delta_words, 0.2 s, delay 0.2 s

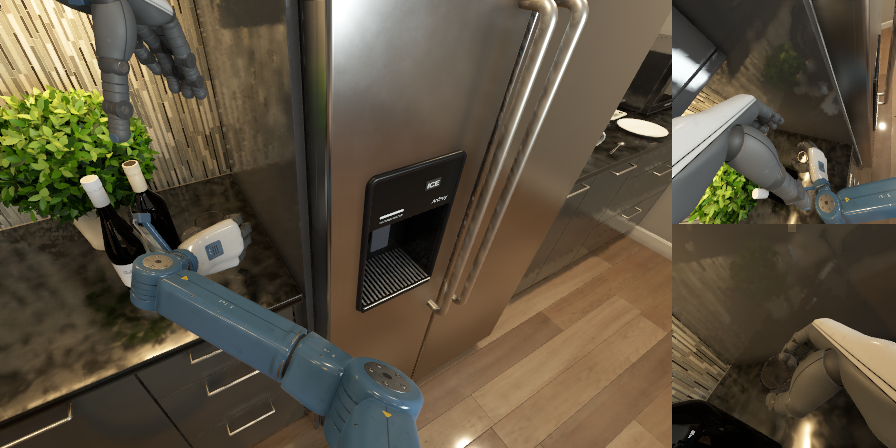R -310 571 660, -39 46 80, 90 0 44, 68, tips 22 20 177, 30 109 178, 5 110 178, -18 108 172, -39 106 155. L -250 186 482, 0 100 0, -27 0 -96, 136, tips 21 16 175, 30 -148 177, 6 -149 178, -18 -150 173, -40 -147 146. Camera 676, 1 64 76, 100 -1 0

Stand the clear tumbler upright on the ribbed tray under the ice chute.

R right 28 near 46 cw 1 close 15t499526496i500487498m500491498r500497499l500500500 L right 0 tipaway 0
